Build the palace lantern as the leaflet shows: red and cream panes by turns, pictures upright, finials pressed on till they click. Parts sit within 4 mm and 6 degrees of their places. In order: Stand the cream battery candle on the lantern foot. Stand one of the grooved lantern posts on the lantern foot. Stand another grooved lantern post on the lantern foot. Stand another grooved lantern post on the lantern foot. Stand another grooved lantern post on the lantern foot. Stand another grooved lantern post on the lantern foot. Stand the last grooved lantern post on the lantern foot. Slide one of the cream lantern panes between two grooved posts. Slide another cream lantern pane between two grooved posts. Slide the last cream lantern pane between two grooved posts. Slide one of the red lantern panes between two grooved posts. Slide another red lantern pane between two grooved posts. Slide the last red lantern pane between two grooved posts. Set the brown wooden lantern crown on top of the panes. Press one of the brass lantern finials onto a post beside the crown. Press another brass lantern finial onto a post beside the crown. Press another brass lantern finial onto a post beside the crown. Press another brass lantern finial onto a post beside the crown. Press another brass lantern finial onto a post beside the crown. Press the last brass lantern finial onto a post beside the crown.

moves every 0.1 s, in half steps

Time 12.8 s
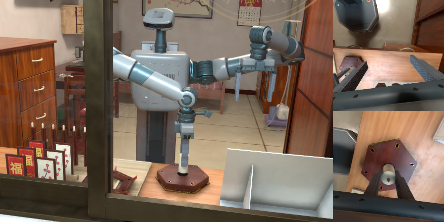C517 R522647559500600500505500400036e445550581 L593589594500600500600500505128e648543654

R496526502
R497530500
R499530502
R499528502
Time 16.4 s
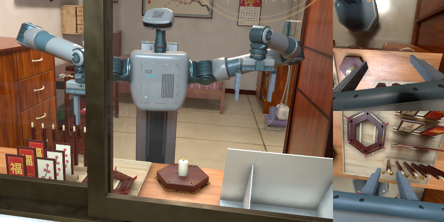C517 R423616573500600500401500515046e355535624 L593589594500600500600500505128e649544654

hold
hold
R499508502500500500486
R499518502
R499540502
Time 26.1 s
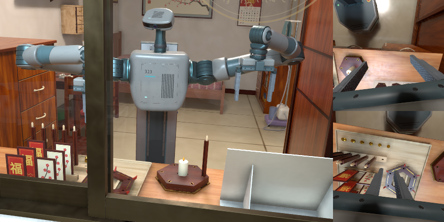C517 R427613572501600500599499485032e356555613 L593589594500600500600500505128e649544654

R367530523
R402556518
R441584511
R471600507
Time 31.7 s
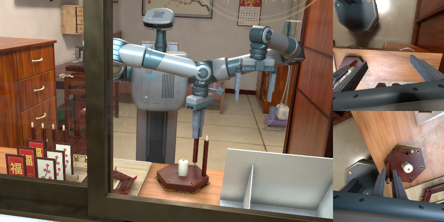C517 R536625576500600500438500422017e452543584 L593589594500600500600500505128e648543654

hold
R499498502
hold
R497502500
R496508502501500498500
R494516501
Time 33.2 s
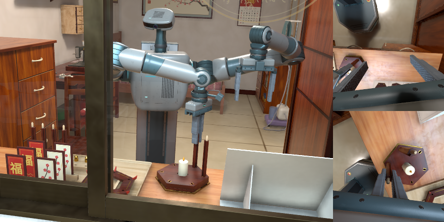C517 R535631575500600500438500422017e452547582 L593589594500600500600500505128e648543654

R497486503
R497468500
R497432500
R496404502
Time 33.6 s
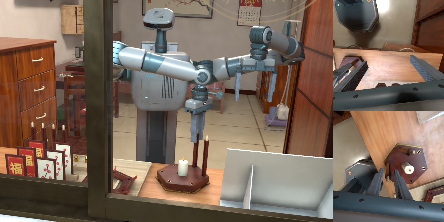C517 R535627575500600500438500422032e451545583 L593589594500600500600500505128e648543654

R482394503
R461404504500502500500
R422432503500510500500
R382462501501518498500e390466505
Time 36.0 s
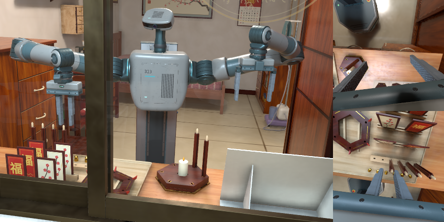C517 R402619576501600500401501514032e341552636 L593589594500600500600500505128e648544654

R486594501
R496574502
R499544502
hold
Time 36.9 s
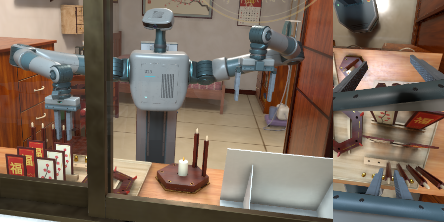C517 R400633576500600500401500515032e340558636 L593589594500600500600500505128e648544654

hold
hold
hold
R499492502
R499478502
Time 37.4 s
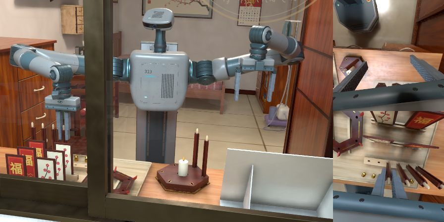C517 R400633576500600500401500515017e340558636 L593589594500600500600500505128e648544654

R502452501
R506422499e510466498
R525414495500498500500
R551424488500492500500
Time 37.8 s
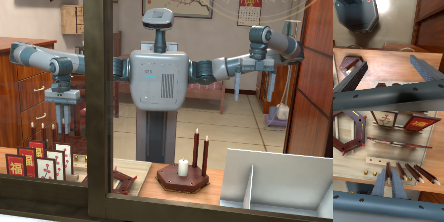C517 R401624576500600500401500515017e340555636 L593589594500600500600500505128e648544654

R589454477500476500500
R625482465500452500500
R654502458500432500500e599458380
R670512454500418500500e616464370
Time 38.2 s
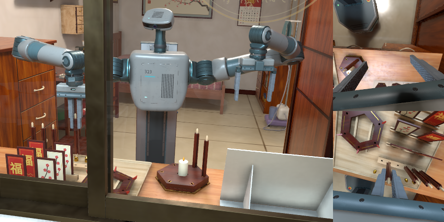C517 R417619571500600501400500496017e350548623 L593589594500600500600500505128e648544654

R679512453498412499500e627472371
R682510453498410499500e637482375
R683506451500408497500e647490382
R686502451500408497500
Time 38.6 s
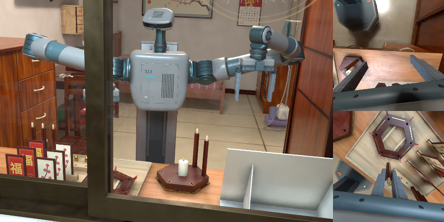C517 R444621564499600501413499451017e370543604 L593589594500600500600500505128e648543654

R684500450500408497500
R683500451500408497500
R683500451497408497500
R683500451497408497500e671518431
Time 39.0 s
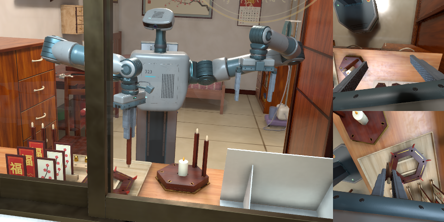C517 R472621556499600501446501416017e395544589 L593589594500600500600500505128e648544654

R683500451497408497500e678522442
R683500451500408497500e682528453
R681502450498408499500e684534466
R680502449498408499500e690540478
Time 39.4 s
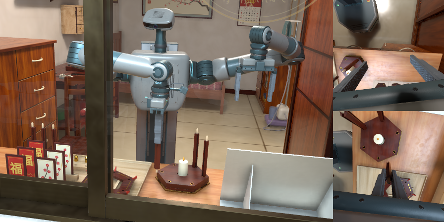C517 R500621548499600501491501400017e422548581 L593589594500600500600500505128e648543654

R669504453497416497500e685540490
R651504459497430497500e671538501
R616508469497448497500
R578516478
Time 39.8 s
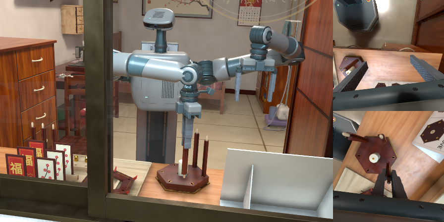C517 R525622541500600501531501405017e449553580 L593589594500600500600500505128e648543654

R541518488
hold
hold
hold
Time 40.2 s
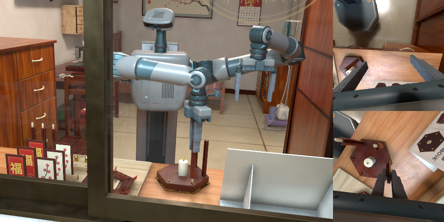C517 R530625540500600500537500407017e455556581 L593589594500600500600500505128e648543654

hold
hold
hold
R496498502
R494498501
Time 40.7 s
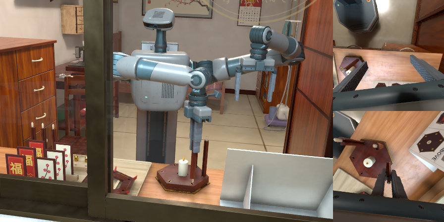C517 R530625540500600500537500407017e455556581 L593589594500600500600500505128e648543654

hold
hold
hold
R497504503
R497510503
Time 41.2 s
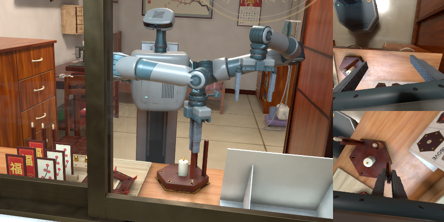C517 R530625539500600500537500407017e455556581 L593589594500600500600500505128e648543654

R497520503
R497524503
R499526502499500502500
R499524502
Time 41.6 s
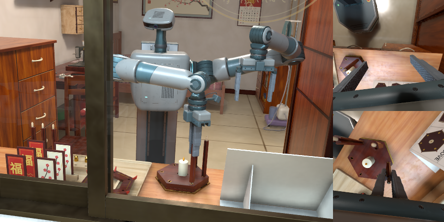C517 R530629539500600500537500407017e454558580 L593589594500600500600500505128e648543654

hold
R497508503
hold
hold
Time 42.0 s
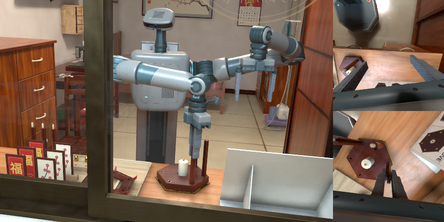C517 R530631540500600500537500407017e455559580 L593589594500600500600500505128e648543654

R496498502500500500515
R496496502
R496486502
R499466502
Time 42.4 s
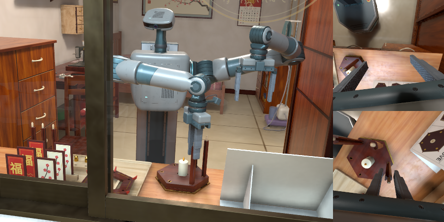C517 R530630539499600500537500407032e455559580 L593589594500600500600500505128e648543654

R499434502
R496406505
R484396507
R464404512500498500500
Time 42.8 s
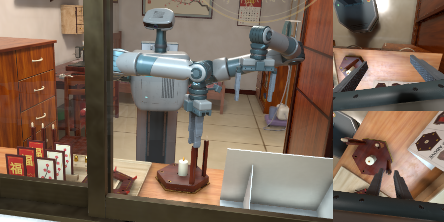C517 R529617540499600500537500407032e455553582 L593589594500600500600500505128e648543654

R425432521500492500500
R391460532500482500500
R355482541500474500500
R334494547503466500500e324488502
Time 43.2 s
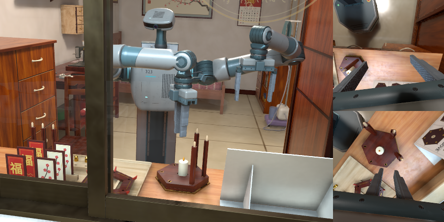C517 R513611544500600499545499411032e439547581 L593589594500600500600500505128e648543654

R323498551503462500500
R319500553503460500500
R318502554502458501500
R318504554502458501500
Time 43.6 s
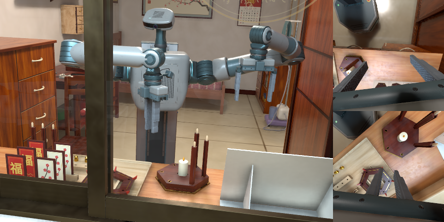C517 R486611551500600499562499422032e411546584 L593589594500600500600500505128e649543654

R318504554502458501500
R318504554502458501500e336522564
R316502553502458501500e339522575
R316502553502458501500e347524584
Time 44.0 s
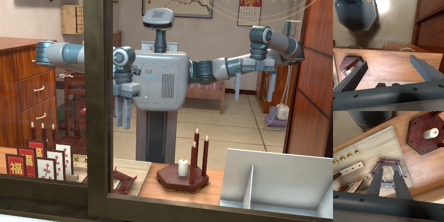C517 R459611559500600499578499437032e384549593 L593589594500600500600500505128e649544654

R316502553503458503500e354528592
R317504551502458501500e359534601
R317504551502458501500e364540611
R317504551502460501500e375540617
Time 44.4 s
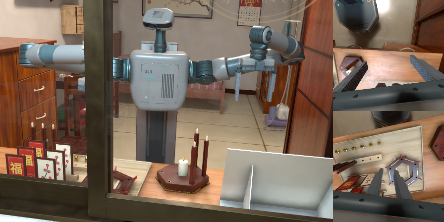C517 R431612566500600499590499456032e361553608 L593589594500600500600500505128e649544654

R318504554502460501500e385540623
R320502554502460501500
R327504552502460501500
R338508548502464501500
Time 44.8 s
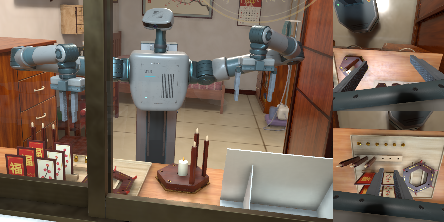C517 R404613573501600499597499476032e344560628 L593589594500600500600500505128e649544654

R369530539502474501500
R403556529502484501500
R443584518
R471600510
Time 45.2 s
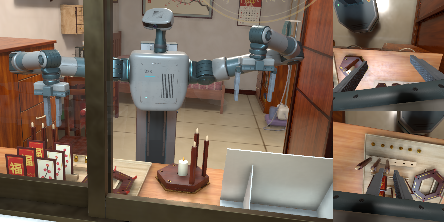C517 R390621578501600500599499485032e336567641 L593589594500600500600500505128e648544654

R491590505
R497570503e499518502
R500542503499500502500e499504502
R500522503e500498500
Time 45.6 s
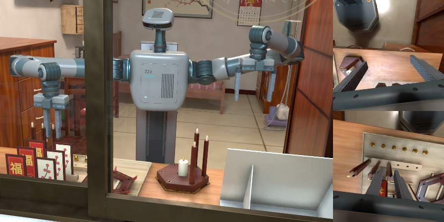C517 R389632578500600500599500485032e335571643 L593589594500600500600500505128e648544654

Re501496498
hold
hold
hold
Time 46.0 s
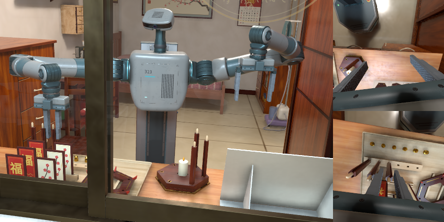C517 R389633578500600500599500485032e335570643 L593589594500600500600500505128e648544654

R500498503500500500468
hold
hold
hold
R499496502
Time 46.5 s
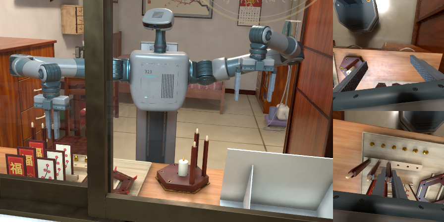C517 R389633578500600500599500485017e334570643 L593589594500600500600500505128e648544654

R499486502
R499468502
R502440501
R509416502
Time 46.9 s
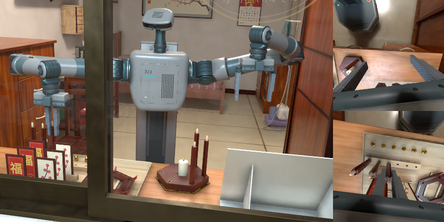C517 R389628578500600500599500485017e335569643 L593589594500600500600500505128e648544654

R532416503
R561428501500504500500
R600458502500516500500
R634480502500528500500
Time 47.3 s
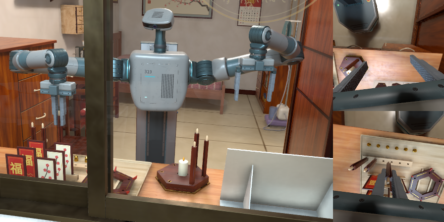C517 R398618578500600500598500481017e337565638 L593589594500600500600500505128e648544654

R658496504500538500500e568462393
R671502504501542498500e580460384
R678504504501546498500e592462379
R680506506500546497500e609462377
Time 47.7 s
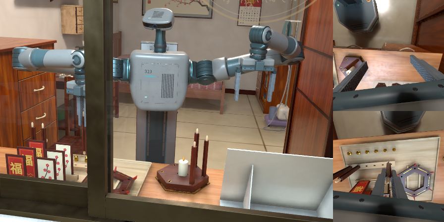C517 R424618578499600500592501460017e348559621 L593589594500600500600500505128e648543654

R681508504500546497500e617464381
R681506504500546497500
R681506504500546497500
R681506504500548497500
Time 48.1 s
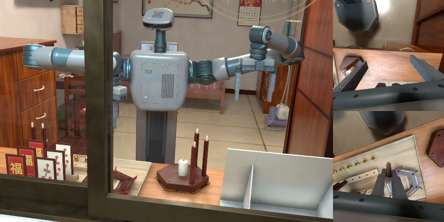C517 R451619578499600500579501439017e367553603 L593589594500600500600500505128e648544654

R681506504498548499500e656472406
R680506506498548499500e663472416
R679506503498546499500e666474427
R678506504498546499500e670478438
